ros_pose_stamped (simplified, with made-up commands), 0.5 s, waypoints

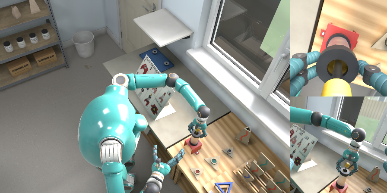R 306 -237 445, 37 93 -7, 89 -34 29, 126, tips 0 -75 146, 12 74 147, -12 74 147. L 518 21 186, -2 0 -100, 75 -66 -1, 49, tips 0 33 145, 12 -33 146, -12 -33 146. Base. Camera 184 -878 1665, 0 63 -78, 100 1 1
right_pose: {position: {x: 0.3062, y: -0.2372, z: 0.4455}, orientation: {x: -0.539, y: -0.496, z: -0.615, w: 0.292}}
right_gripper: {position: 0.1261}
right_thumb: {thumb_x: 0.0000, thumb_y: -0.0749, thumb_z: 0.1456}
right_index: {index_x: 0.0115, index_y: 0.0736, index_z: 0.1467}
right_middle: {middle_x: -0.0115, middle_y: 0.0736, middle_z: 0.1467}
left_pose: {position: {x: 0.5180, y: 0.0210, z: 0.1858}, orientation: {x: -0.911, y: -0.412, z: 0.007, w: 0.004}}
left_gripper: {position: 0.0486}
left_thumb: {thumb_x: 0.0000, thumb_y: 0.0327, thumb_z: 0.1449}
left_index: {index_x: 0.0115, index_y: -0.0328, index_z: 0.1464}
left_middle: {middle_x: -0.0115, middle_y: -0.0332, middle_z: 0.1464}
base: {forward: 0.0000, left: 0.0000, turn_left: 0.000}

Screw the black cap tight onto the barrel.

right_pose: {position: {x: 0.3063, y: -0.2375, z: 0.4449}, orientation: {x: -0.538, y: -0.497, z: -0.616, w: 0.290}}
left_pose: {position: {x: 0.5141, y: 0.0190, z: 0.1858}, orientation: {x: -0.991, y: 0.134, z: 0.003, w: 0.005}}
left_gripper: {position: 0.0339}
left_thumb: {thumb_x: 0.0000, thumb_y: 0.0041, thumb_z: 0.1351}
left_index: {index_x: 0.0115, index_y: -0.0100, index_z: 0.1405}
left_middle: {middle_x: -0.0115, middle_y: -0.0094, middle_z: 0.1404}
base: {forward: 0.0001, left: -0.0005, turn_left: 0.000}
